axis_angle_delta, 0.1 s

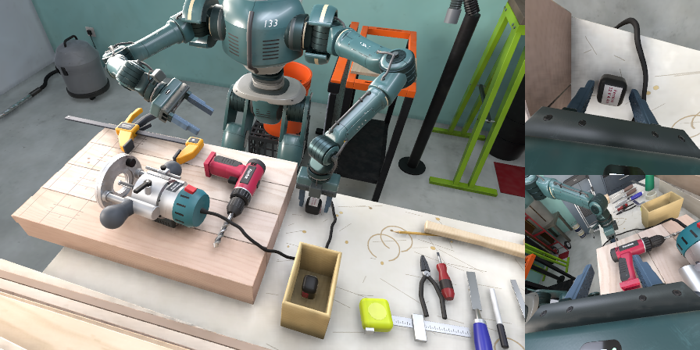R 508 -11 262, 0 88 -47, 99 -7 -12, 70. L 501 312 25, 1 -1 -100, 1 100 -1, 63. Camera 1180 374 803, -68 -22 -70, -30 95 -1

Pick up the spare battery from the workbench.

right position: 0.0 0.0 0.0
left position: 0.0 0.0 0.0; gripper: 2.4
